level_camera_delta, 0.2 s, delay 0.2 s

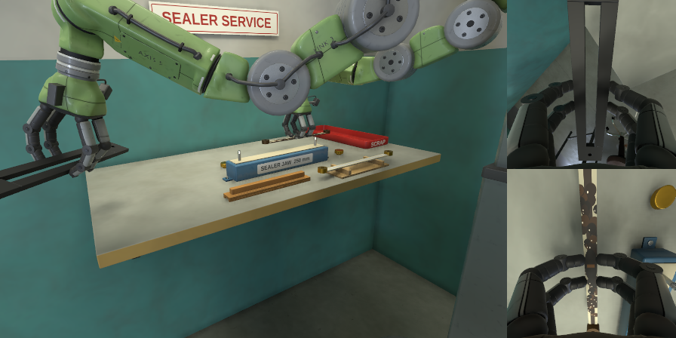R 153 235 1041, 0 100 1, 51 1 -86, 13, tips 18 -15 130, 18 14 130, -18 14 130, -18 -15 131. L -332 137 490, -34 94 -1, 93 33 -15, 46, tips 19 30 146, 18 -31 146, -18 -31 146, -18 30 146. Base. Camera 288, -1 32 95, 100 4 0

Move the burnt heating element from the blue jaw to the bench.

R502534504500500498487t500504498i500491495m500491496r500512493 L500500499500500500486t500477493i500534488m500534488r500467489 B500500500
